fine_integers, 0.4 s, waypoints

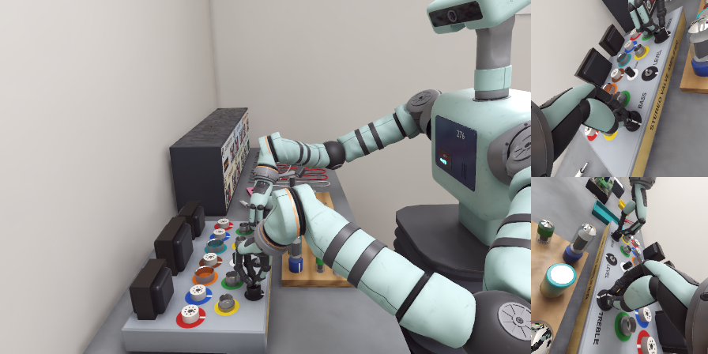R 547 15 89, 1 2 -100, 40 92 2, 7, tips 12 27 105, 18 46 104, 3 47 104. L 549 224 89, 0 0 -100, -84 54 0, 0, tips 12 -36 102, 18 -44 103, 4 -46 104. Base. Camera 494 752 494, 5 -94 -35, -100 -4 -3
54724,1544,8852,6406,30690,339,650,1216,2740,10504,1751,4591,10390,330,4708,10392,54944,22407,8850,15034,-27561,-26,0,1241,-3624,10199,1754,-4374,10344,376,-4602,10355,0,0,0

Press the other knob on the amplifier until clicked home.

54786,1270,8283,6418,30718,90,848,1231,2978,10395,1750,5147,10592,333,5115,10598,55127,22416,8773,15196,-27450,17,789,1244,-2926,10498,1754,-4920,10546,376,-4909,10556,-6,-36,0
